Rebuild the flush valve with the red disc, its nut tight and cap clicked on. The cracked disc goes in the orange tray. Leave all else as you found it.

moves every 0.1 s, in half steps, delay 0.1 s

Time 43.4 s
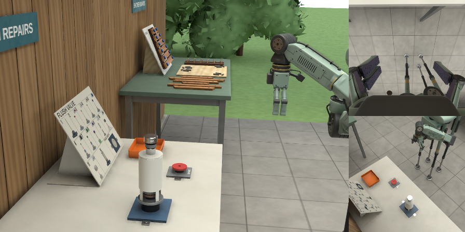C517 R594609639500600500513500599120e654591586

hold
R500494500
R500482500e500482500
R500466500e500464500
R500452500e500454500
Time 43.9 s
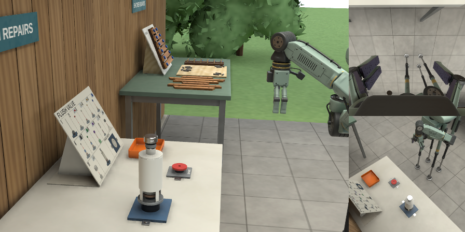C517 R594606639500600500513500599120e654590586

R500448500e498454502
R500450500e498454502
R500456500e500456500
R500464500e502460498
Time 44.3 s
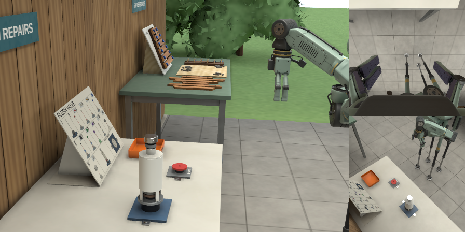C517 R594595639500600500513500599120e653579586

R500472500e503464496
hold
hold
hold
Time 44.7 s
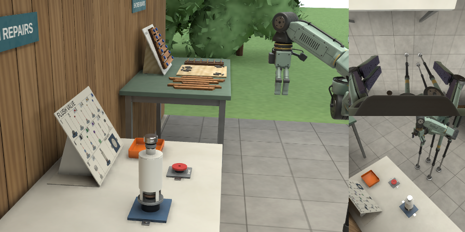C517 R595591639500600500513500599120e654572586

hold
hold
hold
B502503500
B504507500
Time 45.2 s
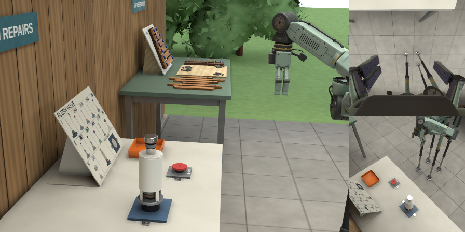C517 R594590639500600500513500599120e654573586

B507512500
B510516500
B513520501
B515524501
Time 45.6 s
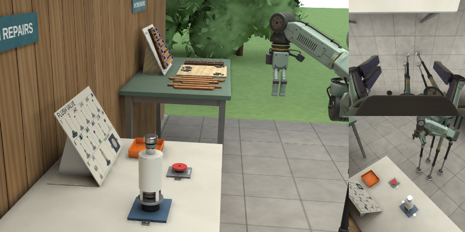C517 R590590634500600500513500599120e650573582

B517528500
B519531500
B521534501
B523537501
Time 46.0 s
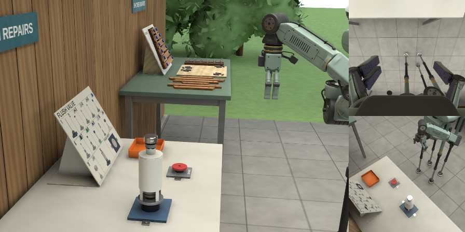C517 R581590622500600500512500599120e642573571

B524540501
B525542501
B526542501
B527543500
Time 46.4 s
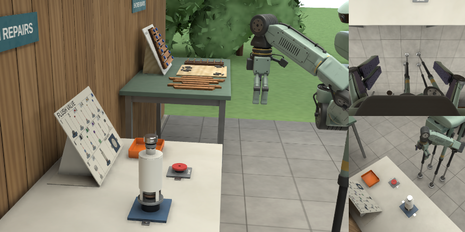C517 R568590605500600500512500599120e629573555

B527543500
B526543501
B526543501
B525541501
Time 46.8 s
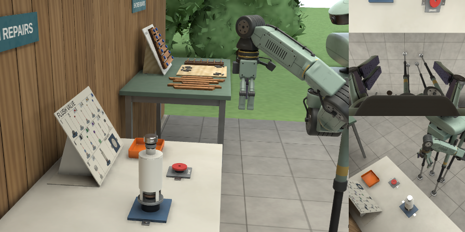C517 R554590587500600500512500599120e616573537

B524539501
B523538501
B522536500
B520532500
